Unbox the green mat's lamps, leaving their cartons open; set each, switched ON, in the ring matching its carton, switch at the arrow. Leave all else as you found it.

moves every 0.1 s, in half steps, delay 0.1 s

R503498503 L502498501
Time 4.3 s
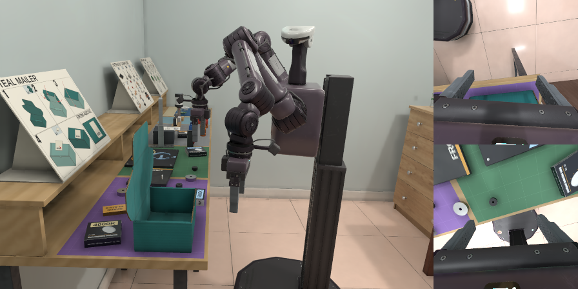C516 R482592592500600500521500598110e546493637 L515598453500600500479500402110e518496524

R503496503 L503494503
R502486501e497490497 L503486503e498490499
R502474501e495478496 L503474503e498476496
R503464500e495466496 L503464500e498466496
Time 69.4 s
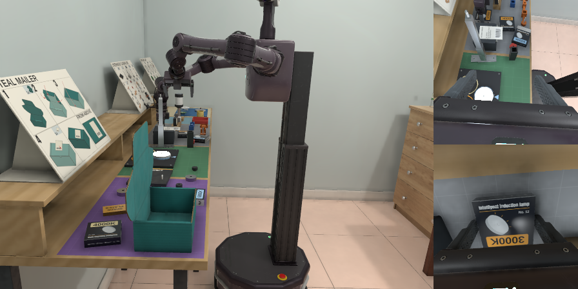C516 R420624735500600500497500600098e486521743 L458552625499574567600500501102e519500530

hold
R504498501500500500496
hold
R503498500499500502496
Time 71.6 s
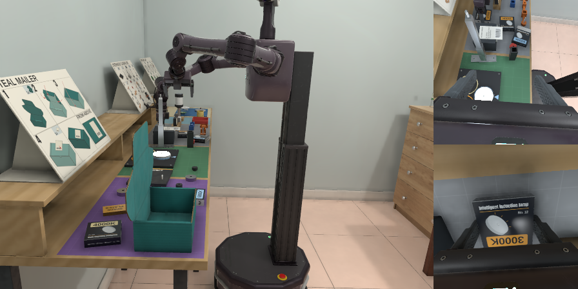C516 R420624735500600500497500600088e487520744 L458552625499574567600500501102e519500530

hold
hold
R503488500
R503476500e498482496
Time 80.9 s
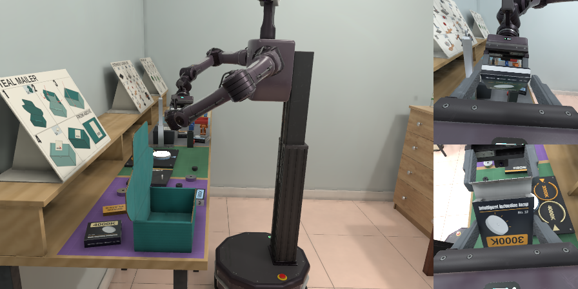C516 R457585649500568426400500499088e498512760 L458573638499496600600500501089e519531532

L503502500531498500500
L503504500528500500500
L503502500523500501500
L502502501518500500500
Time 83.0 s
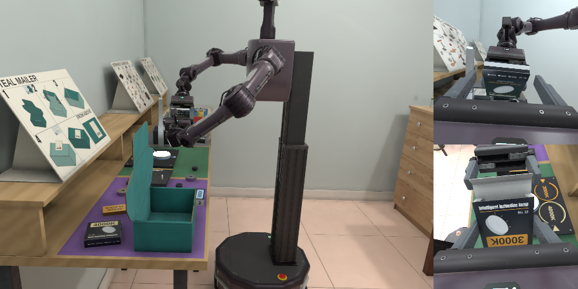C516 R458585649501568426400497497088e497512760 L458575634499477597600499501102e521539534

R529508487508472528500 L510512438453502510500
R536508491512464536500e486480486 L514516433444502514500
R547504497512460539500e490474490 L516518433440504516500e525408474
R552500507512460539500e498474496 L518518434439506517500e527428483
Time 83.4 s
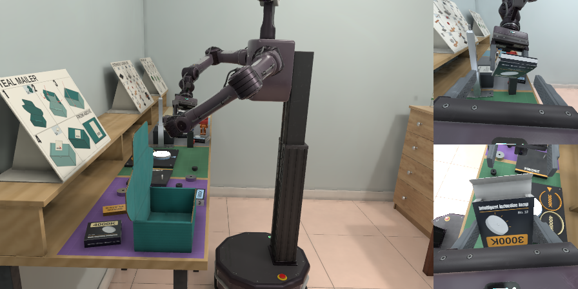C516 R464587646501573432407476473088e495508757 L460578619500515599600508499102e527518526

R555496515512458539500e503474500 L518518434436508517500e524448486
R556496518513456537500 L521518434438510516500e519462490
R549496510513454537500 L521516431438512516500e512466495
R544500500513454534500 L520516428436514515500
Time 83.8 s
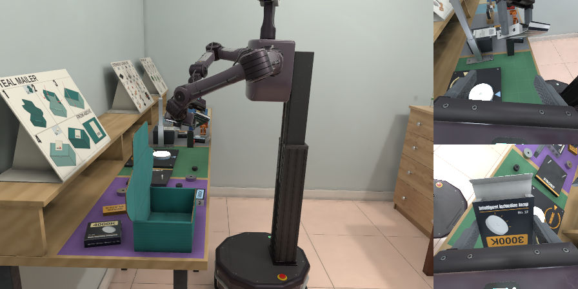C516 R476586648500580439432456442088e496502757 L464583604500557582597518487102e533509523

R533502486513454531500 L517516426436514512500
R522506474514452533500 L517514426435516509500
R513508462513452531500 L517512426437518507500
R507510454513452529500e458474419 L516510427438518506500
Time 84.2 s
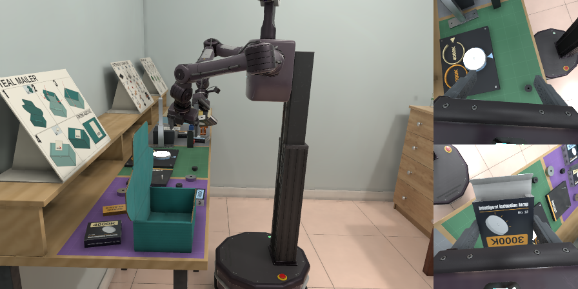C516 R482587644499586448471450418088e489497746 L468586587500589546593516468102e533505523

R504512451513452529500 L515508432442516504500
R502512450513450529500 L513504441449514505500
R499510455514450527500 L510502459463512503500
R495508462515448526500 L506500477476508501500e475482511
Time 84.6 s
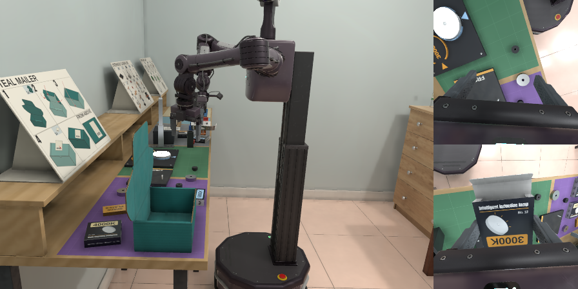C516 R482590632499590457515458411088e482492727 L470588572500600508588504453102e528502525

R486506473514448524500 L505498491
R476506488513448521500 L503498500
R467506502513448519500e503474456
R461504509513446519500
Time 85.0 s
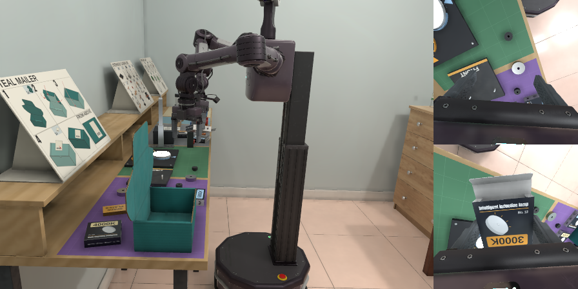C516 R478592627498594467556474421088e481487714 L471588570500600501587500451102e527500526

R465508510513446519500
R474516507514446517500
R486526499514448517500
R498534490513452513500
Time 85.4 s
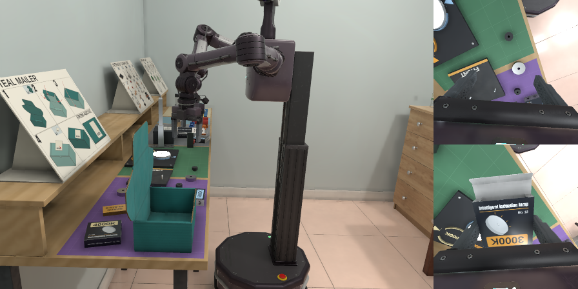C516 R470596628497597477586491450088e482483704 L471588570500600501587500451102e527500526

R506540489507462511500
R508544494500472510500
R506544499488484508500
R505542507475494508500
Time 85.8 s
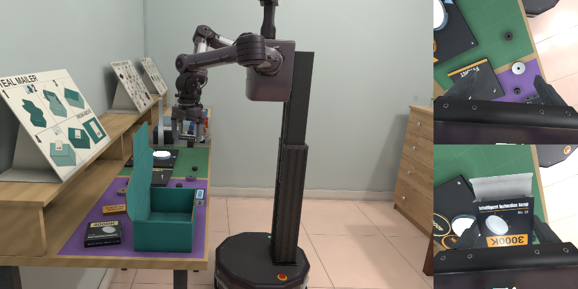C516 R471605626495598479597499474088e481488698 L471588570500600501587500451102e526500526

R507532511464500509500e482550576
R505522512458502510500e484570607
R506512515457502511500e496580621
R506502518457500511500e512586624
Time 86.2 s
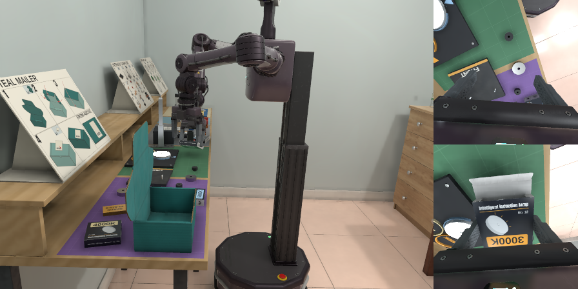C516 R471612628489588453597499475088e478502719 L471588570500600501587500451102e527500526

R507492519457500511500e529588625 Le496496502
R507486519457500511500e545588615
R507486519457500511500e553582599
R505484519460500511500e559574583
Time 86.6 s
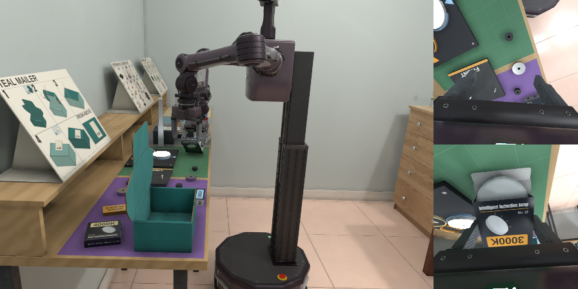C516 R473611632482567428597499475088e487520745 L471588570500600501587500451102e527500526

R504484517467500509500e554560563
R503482513474500507500e542542540
R503482505483500504500e525524520
R503484500490500502500
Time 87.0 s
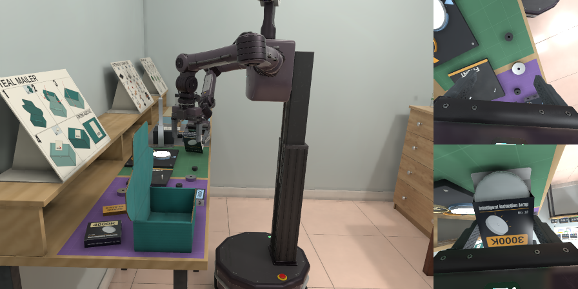C516 R473607635478548415597500475088e497529755 L471588570500600501587500451102e527500526

R503488500493500502500
R503492500
R503496500497500500500
hold
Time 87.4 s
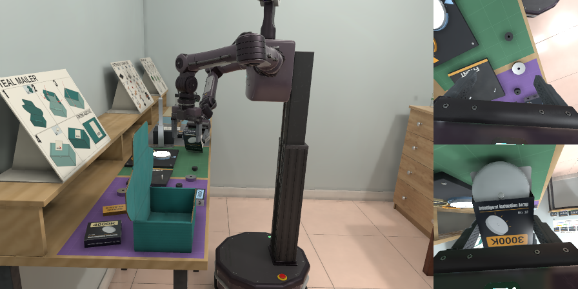C516 R473605635477544413597500475088e498530756 L471588570500600501587500451102e527500526

hold
R503498503500498500500
hold
L503498503
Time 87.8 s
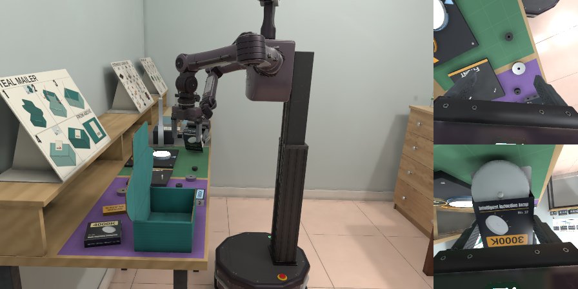C516 R473605635478544413597500475088e498530756 L471588570500600501587500451102e527500526

hold
L502498504
hold
hold
hold
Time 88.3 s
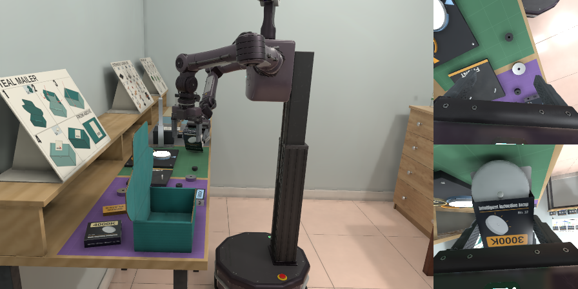C516 R473605635478544413597500475088e498530756 L471588571500600501587500451102e526500526

R500502497506500499500
R499504492514500496500
R500508484524500494500
R498512480530500491500
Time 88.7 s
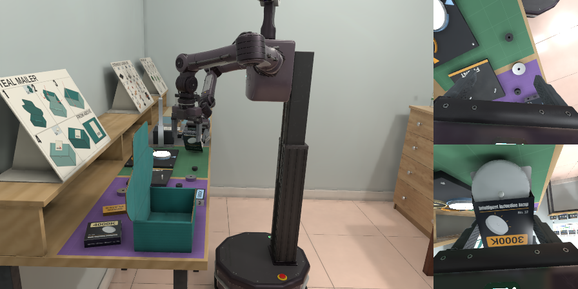C516 R473606633479553418597500475088e494528753 L471588571500600501587500451102e526500526

R495514478536500491500
R495516478536500491500
R495516475533500491500
R495514475529500493500
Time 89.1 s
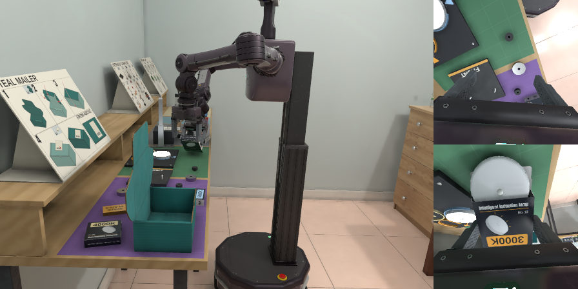C516 R471610627484574434597499475088e485522739 L471588570500600501587500451102e526500526

R494506469521500497500
R494502466511500499500
R492500465506500499500
R492500462 L503498503
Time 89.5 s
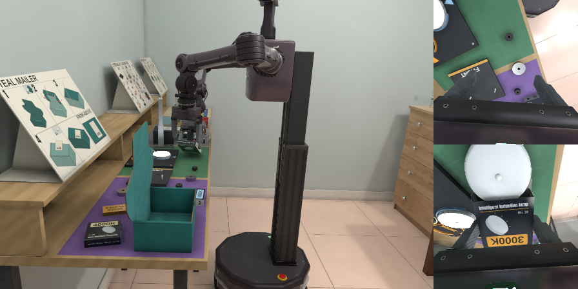C516 R469611619485581443597500475088e480521727 L471588570500600501587500451102e526500526

R492500462501500498500
R494498464
R494494466503500500500
R496488471
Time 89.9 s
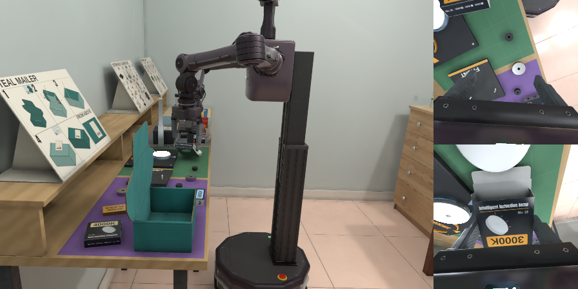C516 R467611611486582444597499475088e478522718 L471588570500600501587500451102e526500526

R495472481503500500500e495482475
R498456493503500500500e495468488
R502444504510500498500
R507442514515500497500
